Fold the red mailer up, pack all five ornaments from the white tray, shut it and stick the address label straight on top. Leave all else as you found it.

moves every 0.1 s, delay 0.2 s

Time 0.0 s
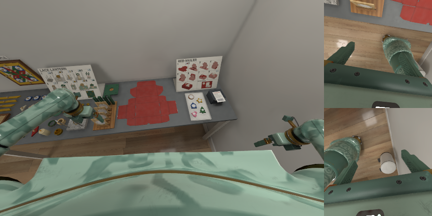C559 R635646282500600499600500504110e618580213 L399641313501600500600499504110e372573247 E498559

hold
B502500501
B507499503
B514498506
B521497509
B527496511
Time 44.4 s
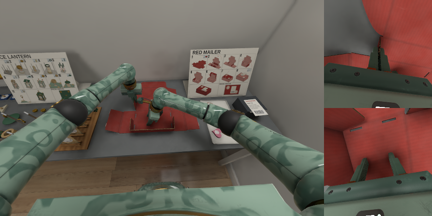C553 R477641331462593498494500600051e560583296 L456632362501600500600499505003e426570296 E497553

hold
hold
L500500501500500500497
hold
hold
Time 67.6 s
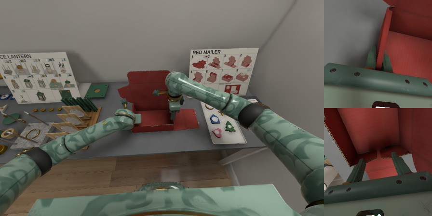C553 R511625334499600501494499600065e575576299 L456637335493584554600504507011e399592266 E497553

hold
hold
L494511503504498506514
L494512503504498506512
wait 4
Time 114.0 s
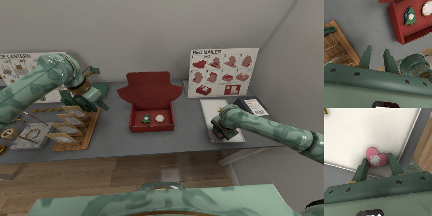C553 R575641310518598510548500412048e622573262 L432599325513599510584494447030e377562267 E497553

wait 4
R493476501500499500500
R484453505500496500500
R471452516500489500500
R460466527499481500500
R453476536500476500500e465512541
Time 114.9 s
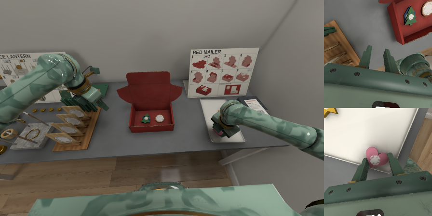C553 R573635311518598511549501413048e622571264 L432599325513599510584494447030e377562267 E497553

R451481538500475500500e460512539
R448485534501475500500e457510536
R445486530501477500500e455507534
R441490522501480500500e452506530
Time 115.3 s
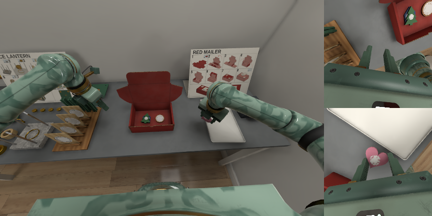C553 R554620324514598514574500433048e609574280 L432599325513599509584494447030e377562267 E497553

R438493515501483501500e450505526
R436497507501487501500e449504521
R436500501501490501500e448504517
R436501499501491500500e447503513
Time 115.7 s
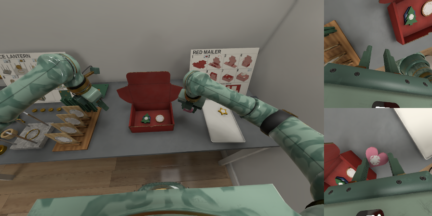C553 R530616334509598518591500458048e589576293 L432599325513599510584494447030e377562267 E497553

R439504498500491501500e448505507
R451517498500493501500
R466532498501495501500
R483542498
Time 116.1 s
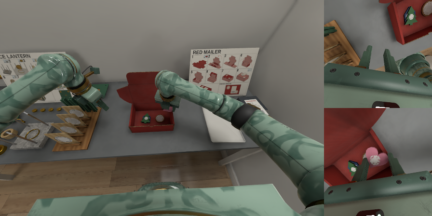C553 R503617335507598519596499471048e566578299 L432599325513599510584494447030e377562267 E497553

R495545499
R500536499
R501524499
R501512499
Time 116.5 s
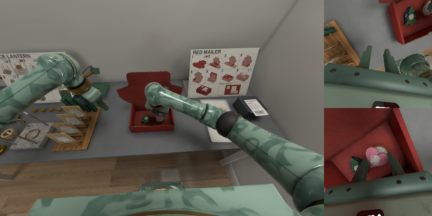C553 R494632334505598520597500476048e557585294 L432599325513599510584494447030e377562267 E497553

hold
hold
hold
hold
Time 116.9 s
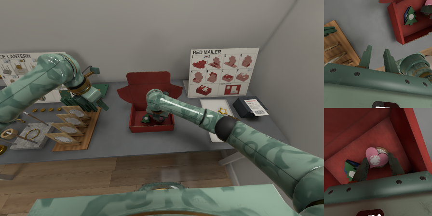C553 R494638334505598520597500476048e557587293 L432599325513599510584494447030e377562267 E497553

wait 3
R500498500500500500514
R500496500500500500513
R500487500500500500509
R500473499
R504458499
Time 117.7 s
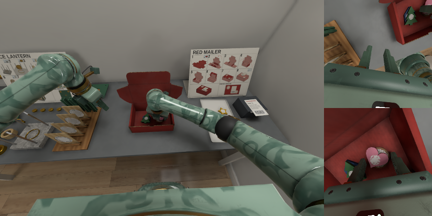C553 R494638334505598520597500476061e557587293 L432599325513599510584494447030e377562267 E497553

R510447500
R526453501500498500508
R546474501499497500500
R562491501499497499507
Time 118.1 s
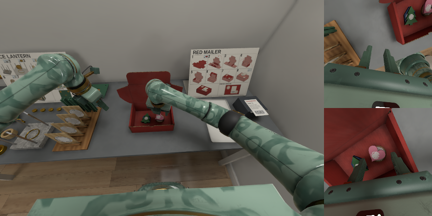C553 R496622334504598520597501476062e560582297 L432599325513599510584494447030e377562267 E497553

R567498501499497499500
R567501501500497500505e556502478
R567503502500498500500e552502473
R568505504500499499503e548500471
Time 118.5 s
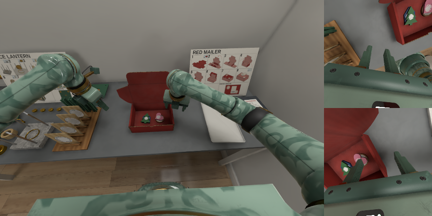C553 R518615335504598520598501480077e581579295 L432599325513599510584494447030e377562267 E497553

R567508506e543497471
R565511507499502499500e538496471
R565512508500504500500e533495471
R565513509500504500500
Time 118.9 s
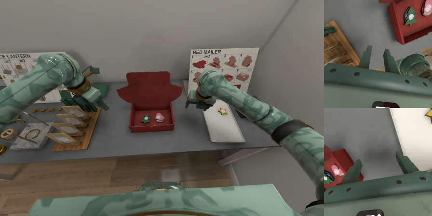C553 R543617337503598521598501482085e601579283 L432599325513599510584494447030e377562267 E497553

R565514510500504499500
R564514511500505499500
R564513510501505500500
R550510507501503500500
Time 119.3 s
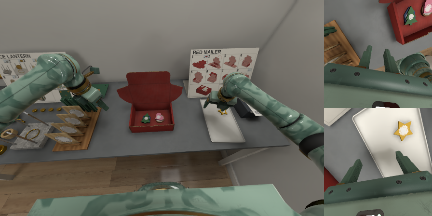C553 R573623341504598520597500477085e614576272 L432599325513599510584494447030e377562267 E497553

R526505503
R506501501500501499500
R499499500
hold
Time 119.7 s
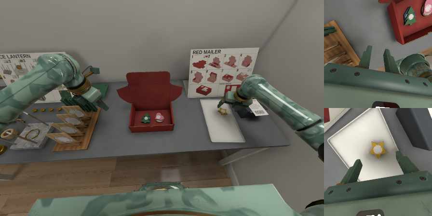C553 R593628344505598520596501473085e619573267 L432599325513599510584494447030e377562267 E497553

R500508502500495500489
R500523507500486500500
R501532509500485500493
R500529506501491500500
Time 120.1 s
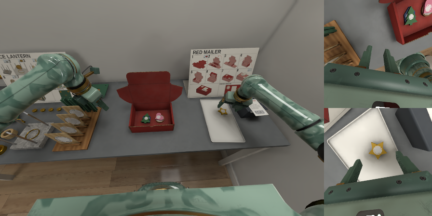C553 R593629345505598520597500475080e619574267 L432599325513599510584494447030e377562268 E497553

R500520502501496500496
R500509499
R500501499500500500460
R500499500500501500460
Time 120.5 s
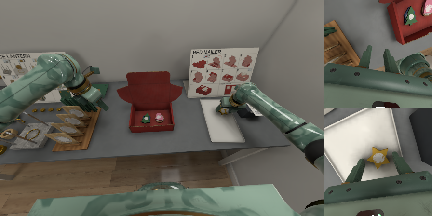C553 R593641347502598520599500489069e615579268 L432599325513599510584494447030e377562267 E497553

R500499500500500500490
R500500500500500500490
R500500500500500500490
hold
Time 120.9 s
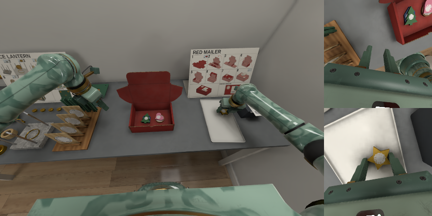C553 R593641347502598520599500489051e615579268 L432599325513599510584494447030e377562267 E497553

R500499499
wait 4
R491474499
R479451497
R461451492
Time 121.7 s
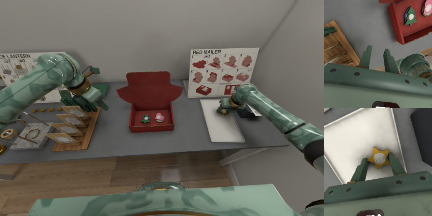C553 R593641347502598520599500489051e615579268 L432599325513599510584494447030e377562267 E497553

R446468488
R437480486499499500500
R434485486
R433487485e472510523
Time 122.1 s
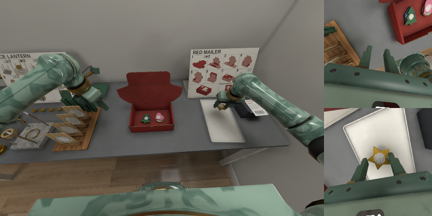C553 R579624344502598521599500489051e615575271 L432599325513599510584494447030e377562268 E497553

R432487486500499501500
R432489488
R432492490
R432495493
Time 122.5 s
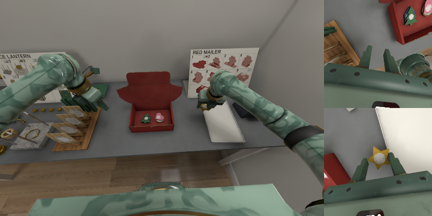C553 R555619339502598521599500490051e604578281 L432599325513599510584494447030e377562267 E497553

R432497495e448504526
R432499496e443504522
R433502497500501500500e442502517
R438509498e445504509
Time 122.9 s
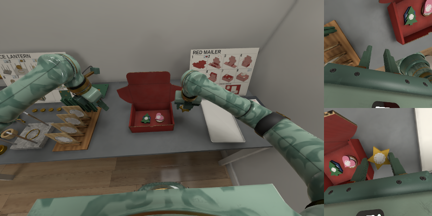C553 R523616335502598521600500491051e585579293 L432599325513599510584494447030e377562267 E497553

R447520498e452509499
R468534499
R488543499
R499539499
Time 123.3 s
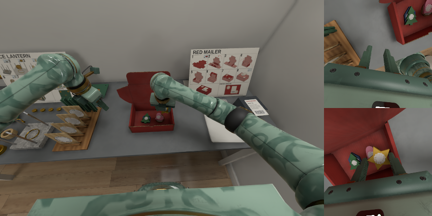C553 R497620334503598520599499489051e562581297 L432599325513599510584494447030e377562267 E497553

R501527500
R502513500
R502505500
hold
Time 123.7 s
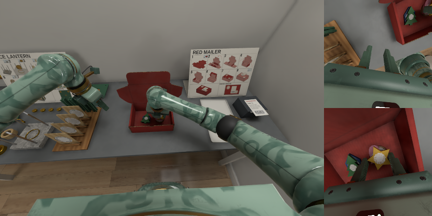C553 R494635334502598520599500490051e558587293 L432599325513599510584494447030e377562267 E497553

hold
hold
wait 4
L501499504502504497500
R501498500500500500514 L502499508504509495500
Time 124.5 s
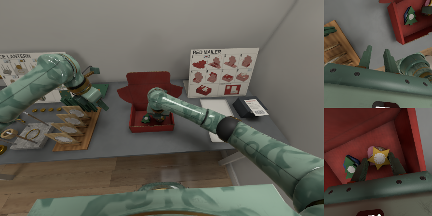C553 R494636334502598521599500490051e559587292 L432599325513599510584494447030e377562267 E497553

R500497500500500500513 L502499510505511494500
R500495499 L502499511505512494500
R500485499 L502499511504512494500e504511498
R501473500 L502499510504511494500
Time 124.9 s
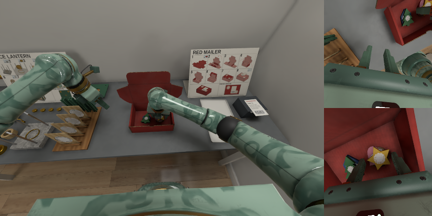C553 R494636334502598521599500490064e559587292 L432599328520597512578492438030e377564266 E497553

R503456500500497500500 L502499509504511494500
R506445500499493501491 L502499510505511494500
R515447500498483501500 L503498510505511494500
R524455501496473502492 L502498510505511494500
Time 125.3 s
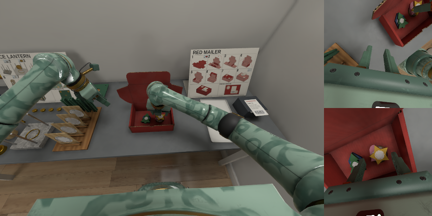C553 R495625334501598521600500491064e560584295 L433599332530594513566489425030e379567266 E497553

R530463501496467502500 L502498510505511494500
R530467501496466502492e530488502 L502499510505511494500
R529470500496467502500e526489501 L502499509504511494500
R529470501496467502494e524487501 L502498509504511494500
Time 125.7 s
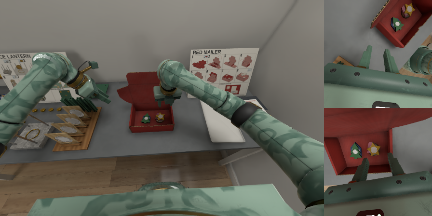C553 R503606335492598516597504525047e571576300 L433598337541590514551490415030e381570267 E497553

R527472504497466502500 L503498509505511494500
R524475507499466502500e518481503 L502498509505511494500
R519481513501467502500e511484504 L502499509504511494500
R515485518502467502500e505487504 L501498510504511494500
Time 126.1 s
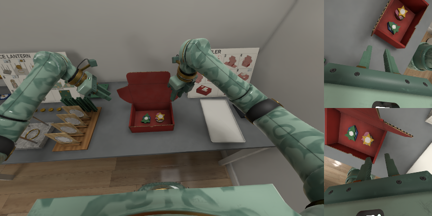C553 R515594336484599506574508567033e581571300 L434597341551585512536492407030e384572269 E497553

R509491524504467503500e495494505 L502499509505511494500
R506495529506467504497e490496505 L501498509505511494500
R503498531507468504500 L501498509505511494500
R502498530508470504500 L502498508504511494500
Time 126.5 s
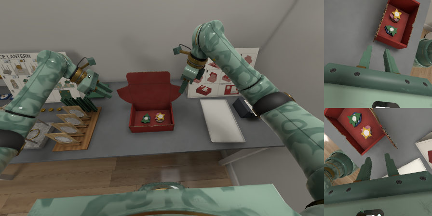C553 R521587343479598499534508594033e583565302 L435597345560579508519495402030e387574272 E497553

R501500519506481503500e488500504 L502499505502507497500
R501500507503493501500 L501499502501502499500
R501499500 L500499499
hold
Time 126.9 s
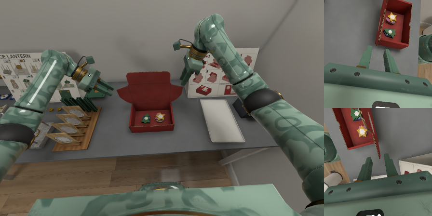C553 R522587354474596497494501600030e577565304 L436596348567574503505500400030e392573276 E497553

hold
hold
R497512499500501500495 L509509500500499500495
R493525498500501500490 L517519500500498500490
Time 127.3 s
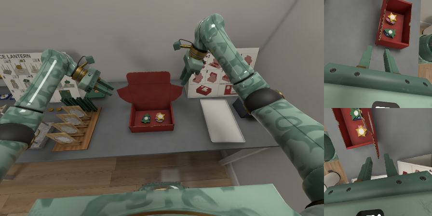C553 R522587355474596498494500600030e577565304 L436596349567574504505500400030e391573276 E497553

R492532498 L522525500500497500500
R493530499500501500500 L521522501500497500500
R495519498 L514513500
hold
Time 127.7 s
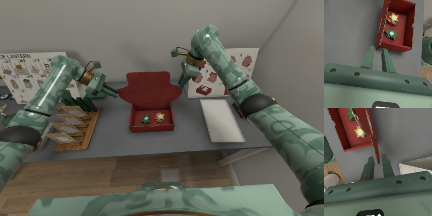C553 R520595354474596498495500600020e575570302 L441603349567574505508500400020e394578276 E497553

hold
R500499499500500500487 L500499499500500500487
hold
hold
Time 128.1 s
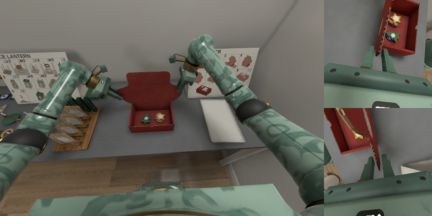C553 R519600354474596498495500600020e573573300 L445606349567574506509500400020e396580275 E497553

hold
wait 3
R500499496501511500497e503507496 L501500495501489500497e494511484
R500499492501522500500 L502500490501478500500e487518469
R499500488501528500500 L503501487502473500500e485519464
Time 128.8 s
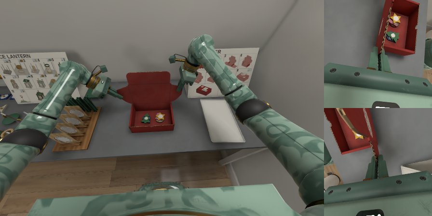C553 R519600354474596498495501600004e573573300 L445606349567574506509500400004e396580275 E497553

R498500489501528500500 L504501488501472500500e488516466
R497500490501528500500 L505501489501472500500e492514470
R496500490501528500505 L506501489501472500505e496513473
R495500490500528501500 L507501489501473500500e501513478
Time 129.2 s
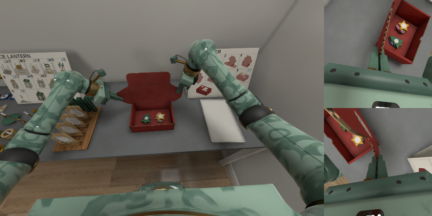C553 R518600351474596508526499597002e578577297 L446606346562574527538502408002e391587262 E497553

R495500491500527501500 L508501490501474500500e507514483
R494500492500527501500 L509501491501473499500e513517487
R493500493501527501500 L510501492501473499500e520520491
R493501493501527501500 L511501494501473499500e528521494
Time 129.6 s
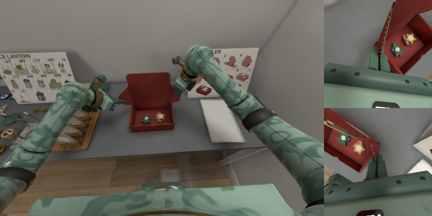C553 R517600347479596519562498579002e580578296 L448607341546573550572503430002e391593253 E497553

R492500494500528502500 L511501495502473499500e535522497
R491500495500528502500 L511501496502473499505e541522498
R491500495500527502500 L511501497501473499500
R491500496500527502500 L511500498501473499500
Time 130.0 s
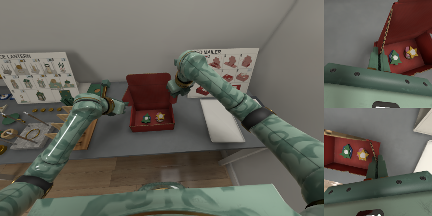C553 R513601343488595528590498544003e578578297 L453607338521571567595502468003e402602250 E497553

R491501496502526502500 L511501498502475499500
R495504494508517502500 L507503496508484499500
R499506490513506502500 L502506493513494500500
R501508487516501501500e509523483 L500508491516499501500
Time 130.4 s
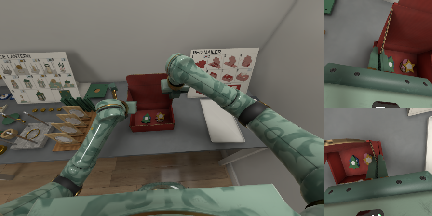C553 R510601342497595532599500511003e574574300 L457607337498569572600500502003e422609249 E497553

R501509487517501501500 L500509492517500502500
R501510488517501501500 L500509493517500502500
R501511489517500501500 L500509493517500501500e478495484
R501512489517500501500 L500510493516500501500
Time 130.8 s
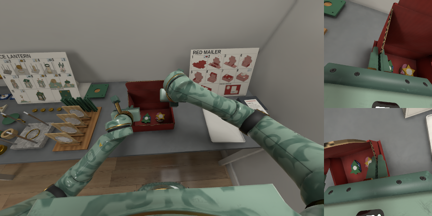C553 R509604337498586552600502502002e577582294 L459611334491552585599498512003e415609241 E497553

R501511490516500501500 L500510494515501501500
R501507494510500500500 L500506496510501501500
R501503498504500500500
hold
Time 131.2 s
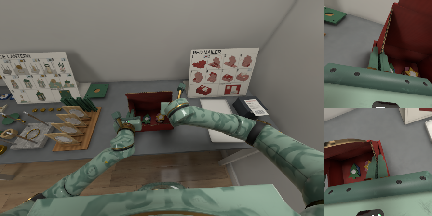C553 R509608333496571570600503502002e581588288 L459615332491530595599497511003e407607235 E497553

hold
R501491494500499500519 L500499500500499500490
R503481488500496499522
R511471485496489498500e518487503
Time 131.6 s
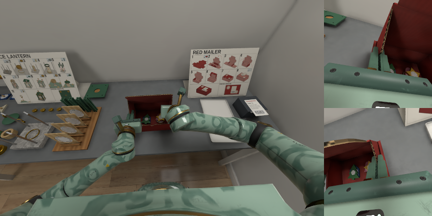C553 R509609332496569573600503503002e582588287 L459615331491527596599498510003e407607234 E497553

R521467487491481495504e534472507
R528467493487474493500e545461507 L501500499
R529470500485470492508
R521472507486468491500
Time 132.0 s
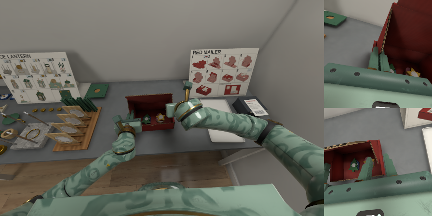C553 R514599327488573567598500518028e589583288 L458615332490528596599498511002e408608234 E497553

R511473513488468491509
R501476518490467491500
R495478521491467491510
R491479522492467492500e476481523
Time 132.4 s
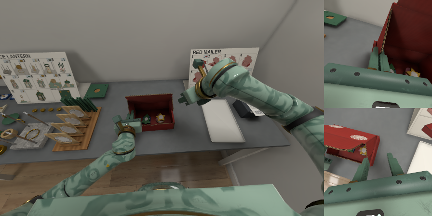C553 R523589329475585546584496554045e603567290 L458615331490527596599498511002e407608234 E497553

R488480522492467492510e470482524
R478485520494467492500e460482526
R466491516496470493507e452485525
R453499511498475496500
